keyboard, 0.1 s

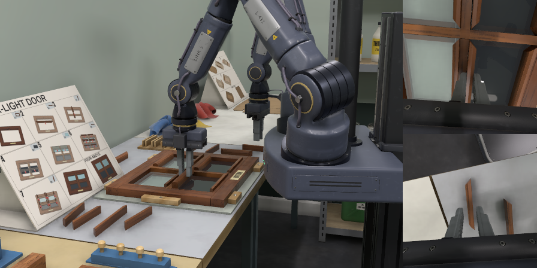R 194 409 1729, 0 100 0, -42 0 -91, 22. L -46 412 1338, 1 100 3, 95 0 -32, 11. Base. Camera 460, 0 22 97, 100 1 0

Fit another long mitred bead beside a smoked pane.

L> f2 x11
